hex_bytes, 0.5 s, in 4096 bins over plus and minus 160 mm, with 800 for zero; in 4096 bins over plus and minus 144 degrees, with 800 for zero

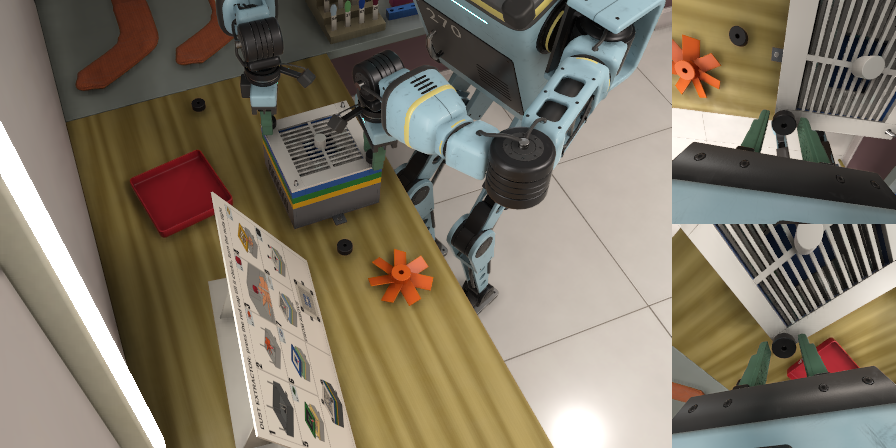R -134 1098 1056, -1 100 0, 1 0 -100, 40. L 76 1097 965, 0 100 1, -30 -1 95, 40. Base. Camera 1240, 0 81 59, 100 0 0

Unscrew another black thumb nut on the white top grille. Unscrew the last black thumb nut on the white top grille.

8007FD7FF804804B7EA3C8018047FF8017FFB7EA23800800800
